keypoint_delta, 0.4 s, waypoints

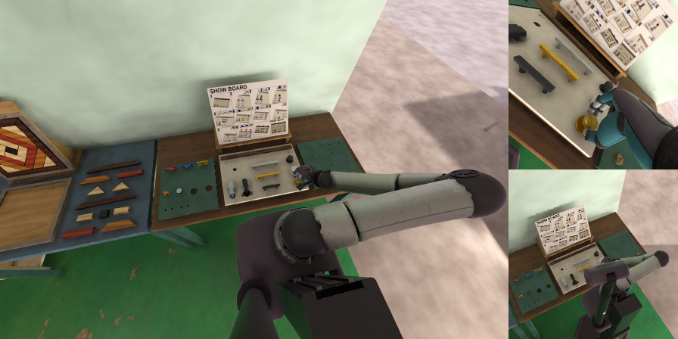R 233 819 407, -1 100 1, -36 -2 93, 25, tips 14 24 124, 24 64 125, 7 65 125, -10 43 56, -22 42 51. Base. Head -12 60. Camera 1751, 0 87 50, 100 0 0

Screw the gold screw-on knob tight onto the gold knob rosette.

R499500499470500519539500483t501512498i499497499m500494498r500500500l500500500 B500500500
